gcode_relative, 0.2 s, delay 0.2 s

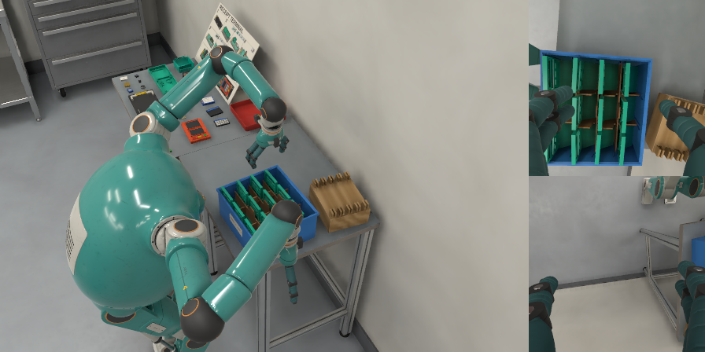R 299 -381 1042, -1 0 -100, 0 100 0, 126, tips 0 -75 146, 12 74 147, -12 74 147. L 417 64 1045, 1 25 -97, 98 19 6, 94, tips 0 56 146, 12 -55 146, -12 -55 147. Base. Camera -25 -1134 2201, 24 67 -70, 94 -34 0

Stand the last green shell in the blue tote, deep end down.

T2 G91 G1 X-4.5 Y-6.0 Z10.1 A-0.1 B0.8 C-0.5 S94.5
